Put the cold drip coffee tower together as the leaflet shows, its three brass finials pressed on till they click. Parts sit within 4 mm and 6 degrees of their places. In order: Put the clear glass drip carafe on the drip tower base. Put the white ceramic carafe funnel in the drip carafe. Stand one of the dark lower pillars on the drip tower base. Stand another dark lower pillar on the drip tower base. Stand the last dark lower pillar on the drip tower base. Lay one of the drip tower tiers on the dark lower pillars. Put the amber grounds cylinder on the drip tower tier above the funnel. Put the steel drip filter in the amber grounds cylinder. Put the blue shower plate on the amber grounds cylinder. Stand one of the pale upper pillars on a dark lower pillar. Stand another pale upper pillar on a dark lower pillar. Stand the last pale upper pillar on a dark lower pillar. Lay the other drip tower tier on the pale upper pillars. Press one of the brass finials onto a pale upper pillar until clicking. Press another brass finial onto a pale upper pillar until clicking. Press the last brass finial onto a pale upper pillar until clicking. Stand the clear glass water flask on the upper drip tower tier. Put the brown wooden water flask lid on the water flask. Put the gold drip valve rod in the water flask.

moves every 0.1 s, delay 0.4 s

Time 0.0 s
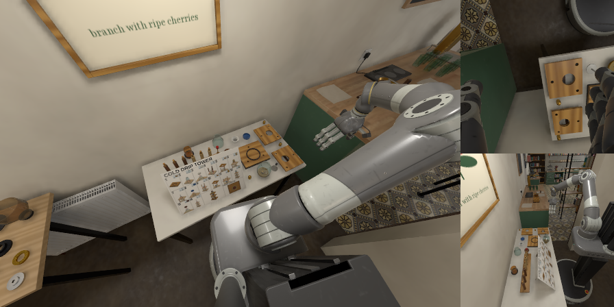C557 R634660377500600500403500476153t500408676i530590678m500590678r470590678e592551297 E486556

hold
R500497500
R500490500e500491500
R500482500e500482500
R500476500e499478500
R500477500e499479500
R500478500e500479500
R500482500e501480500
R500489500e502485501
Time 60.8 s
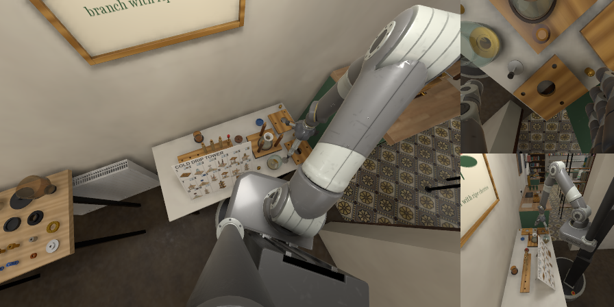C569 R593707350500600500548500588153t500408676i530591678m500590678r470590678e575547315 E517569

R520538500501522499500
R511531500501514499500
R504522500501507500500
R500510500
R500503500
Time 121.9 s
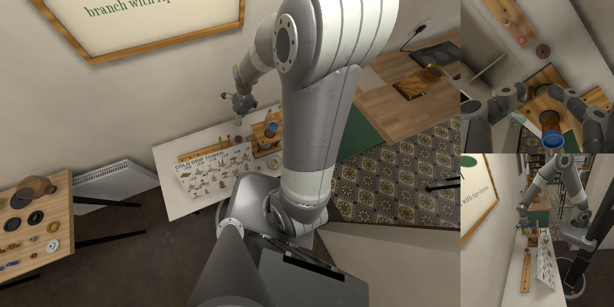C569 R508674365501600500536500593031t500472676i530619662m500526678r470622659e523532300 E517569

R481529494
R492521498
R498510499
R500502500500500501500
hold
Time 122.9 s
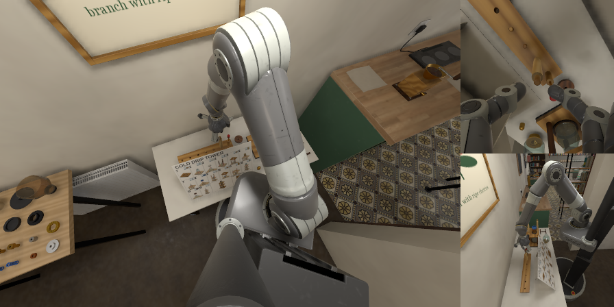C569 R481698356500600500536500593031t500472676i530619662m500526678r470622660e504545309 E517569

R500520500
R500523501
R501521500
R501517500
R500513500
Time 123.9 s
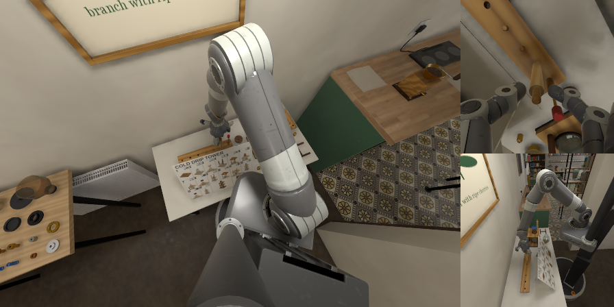C569 R481711356500600500536500593031t500472676i530619662m500526678r470622660e501554316 E517569

Rt500511500m500488500
Rt500511500
Rt500502500m500497499r500503497
Rt500505497i500503497m500490495r500501499
Rt500511495i500499501m500481491r500497502
Rt500513494i500496503m500479491r500494505
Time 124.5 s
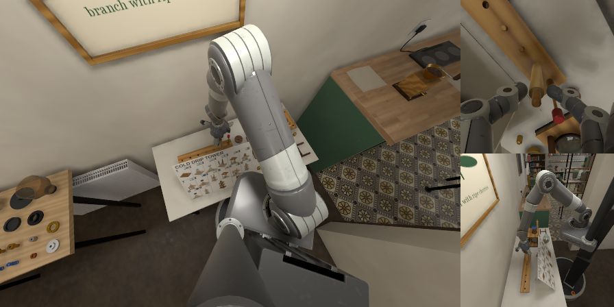C569 R481712356500600500536500593023t500475676i530619662m500522678r470621660e501554317 E517569

R500494500t500513495i500495504r500494505
R500488499i500494504r500496503
R500483499i500494504r500496503
R501479500i500495503
R502469500500502500500i500494504r500497502
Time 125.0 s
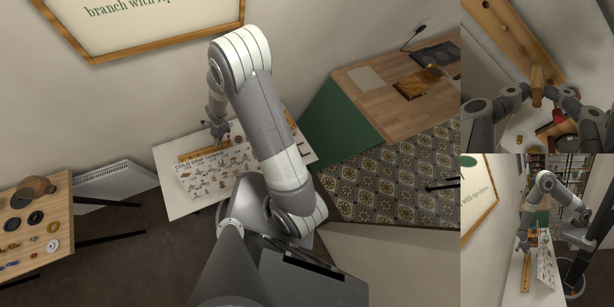C569 R481712356500600500536500593016t500479675i530616664m500518677r470614666e501554317 E517569

R504457500500504500500i500494504
R509447499500505500500
R514443498499506500500
R523444497499506500500
R532449496499506499500
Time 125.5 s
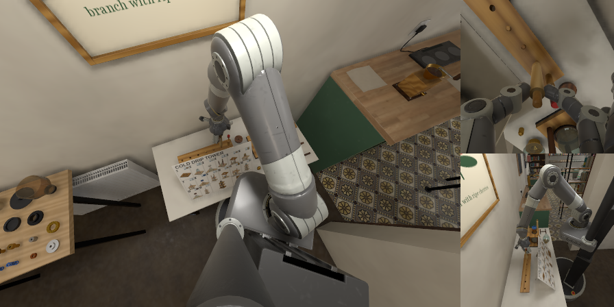C569 R481701356500600500537500593016t500479675i530607670m500518677r470609670e504547310 E517569

R542458494499507499500
R550469493499507499500
R557482493499506500500
R561492492499506500500
R562498492499507499500
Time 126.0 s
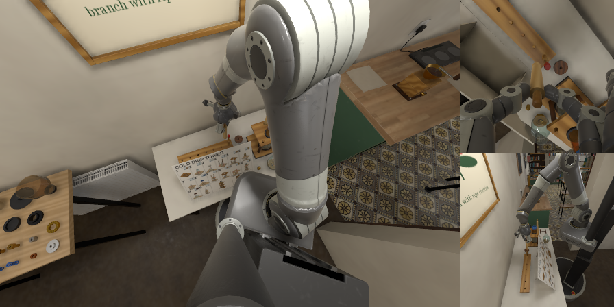C569 R491672355499600501547500589016t500479675i530603673m500518677r470608670e517530293 E517569

R560502492499506499500
R556506493500505499500
R548509494500504499500
R533511496500503499500
R518512498
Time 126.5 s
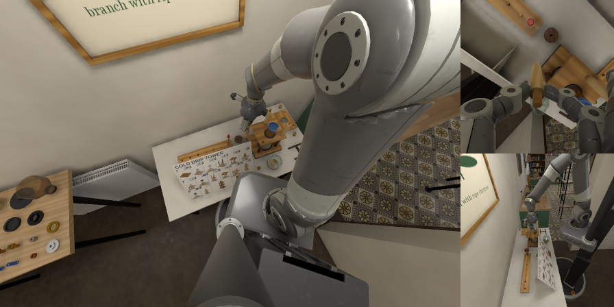C569 R522662350499600500557500582016t500479675i530603673m500518677r470608670e532522282 E517569

R507508499
hold
hold
hold
R499501500
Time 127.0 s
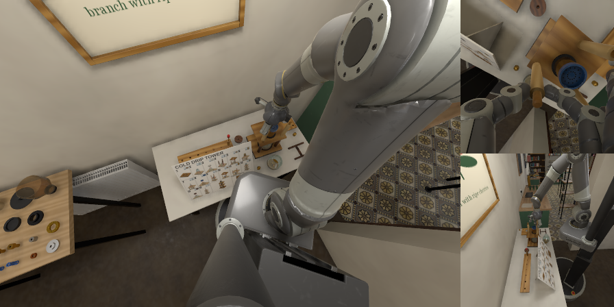C569 R544668348499600500563500578016t500479675i530603673m500518677r470608670e537523284 E517569

R499502500500500499500
R499504500500500498500
R499505500
R499505500
R500504500
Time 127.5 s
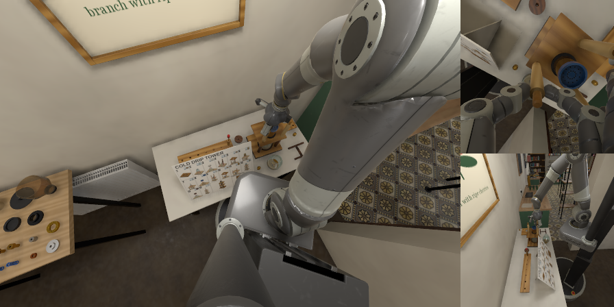C569 R544668347500600500563500578016t500479675i530603673m500518677r470608670e537523285 E517569

R500504500
R500505500
R500505500
R500505500
R500505499
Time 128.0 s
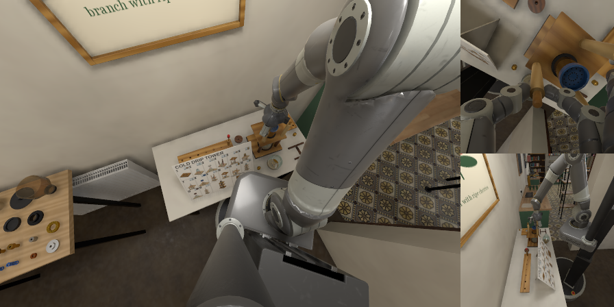C569 R544671348502600500563499578016t500479675i530603673m500518677r470608670e536524287 E517569

R500505499
R500504500
hold
hold
R501500500t500510497i500501499m500485495
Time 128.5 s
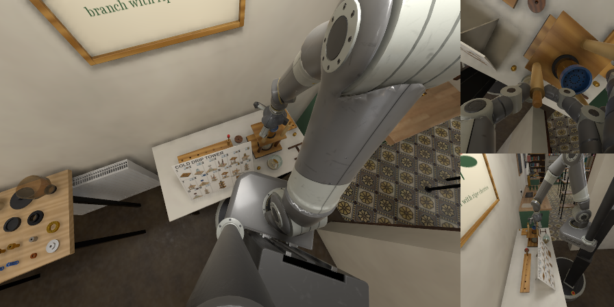C569 R544674347502600500562499578016t500479675i530603673m500518677r470608670e535525289 E517569

Rt500503499i500501500m500495498
R500499500t500499500i500501500m500501500
Rt500498500i500499500m500502500
R500500500t500497500m500502500
R500499500t500496500i500502499m500503500
R500494500
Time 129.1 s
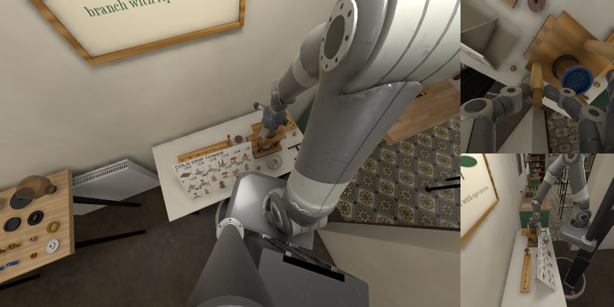C569 R544674348502600500563499578016t500479675i530604673m500519677r470608670e535525290 E517569

R500487500t500497500m500503500r500507495
R500477500i500512492m500503500r500509493
R500470500t500498500i500517487r500509494
R500472500r500509492
R500479500i500510492r500508493
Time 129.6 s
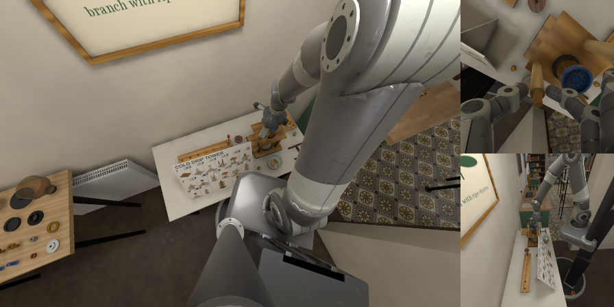C569 R544673347502600500562499578025t500475675i530602674m500523678r470608670e535525289 E517569

R500489500i500507495r500505496
Ri500505496
Ri500505496r500505496
Ri500505495
Rt500499501m500501501
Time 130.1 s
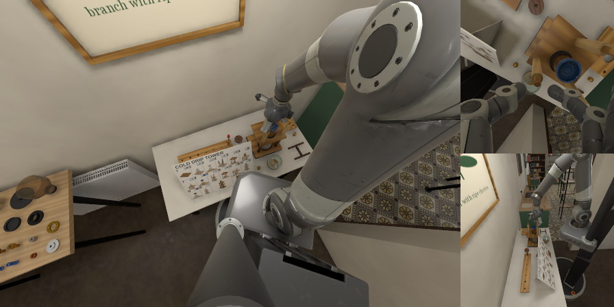C569 R544660348502600501563498578030t500472675i530615665m500526678r470618663e538521278 E517569

Rt500490504i500498501m500510503r500497502
Rt500470507i500490507m500528505r500489508
Rt500450503i500480512m500550502r500478514
Rt500446497i500483510m500551498r500476513
Rt500463494i500491504m500532495r500484507
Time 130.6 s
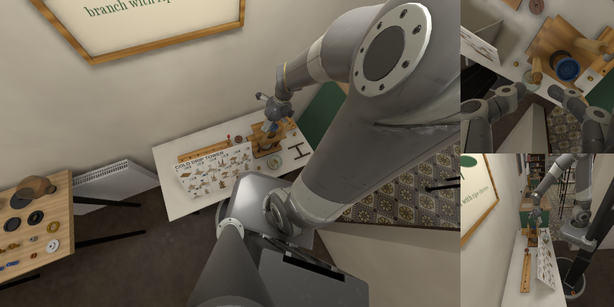C569 R544659347502600500563499578031t500472675i530620661m500526678r470623659e538520277 E517569

Ri500499499m500517495
Rt500491497i500504497
Rt500495498i500505496m500504499
R500499501i500506496
R500494504i500506496
